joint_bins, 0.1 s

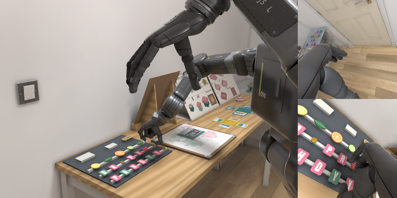R joints 71 63 -104 117 30 -77 111, 413 -334 90, 0 0 -100, 77 -64 0, 31, tips 16 15 108, 16 78 108, 6 43 74, -10 40 66, -22 39 59. L joints 95 59 -50 112 79 -107 46, 419 284 495, 0 0 -100, -100 0 0, 96, tips 15 12 123, 21 -106 124, 4 -106 125, -13 -107 122, -28 -104 102. Torso joints 385. Base. Camera 473 798 609, -4 -96 -27, -100 4 0

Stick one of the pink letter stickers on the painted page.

127 114 131 116 131 126 128 82 128 128 128 128 128 128 128 128 128 128 128 128 128 128 128 128 128 128 128 128 128 128 255 128 128 128 128 128 128 128 128 128 128 128 128 128 128 128 128 128 128 128
